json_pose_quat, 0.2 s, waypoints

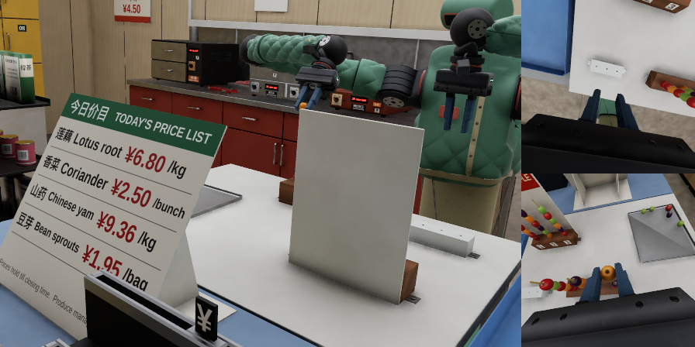R 670 -348 277, 70 -5 -71, -8 -100 0, 25. L 745 58 289, 0 0 -100, -16 -99 0, 28. Base. Camera 1923 207 476, -84 -46 -28, -49 87 5
{"right": {"position": [0.670, -0.348, 0.277], "rotation": [0.015, 0.924, -0.034, 0.382], "gripper": 0.025}, "left": {"position": [0.745, 0.058, 0.289], "rotation": [0.000, 0.997, -0.082, 0.000], "gripper": 0.028}, "base": [0.000, 0.000, 0.000]}

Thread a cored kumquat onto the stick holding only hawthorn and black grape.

{"right": {"position": [0.670, -0.348, 0.263], "gripper": 0.021}, "left": {"position": [0.744, 0.058, 0.290]}}
